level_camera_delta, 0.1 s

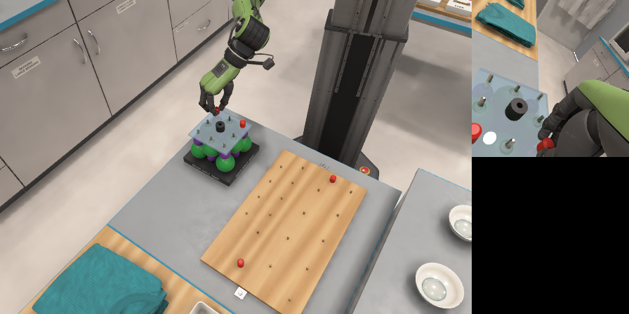R -56 716 735, -8 100 0, -83 -7 -55, 10, tips 16 33 125, 24 58 126, 7 58 125, -10 41 63. Base. Camera 843, 0 79 62, 100 0 0

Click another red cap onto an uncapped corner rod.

R501502500500500500490t501504499i499498499m500499500r500500501 B500500500
